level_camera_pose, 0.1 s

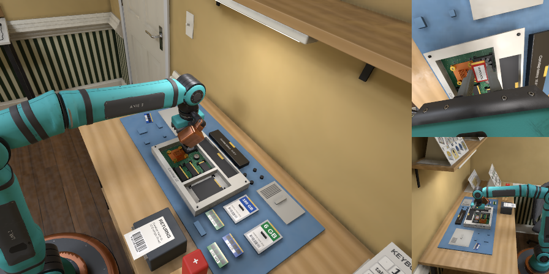R -16 662 707, 0 100 1, 84 0 55, 29. Base. Camera 743, 6 67 74, 100 -8 0
R496665427500600501584500555029 B500500500

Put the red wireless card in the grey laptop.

R508666412500600500584500555021
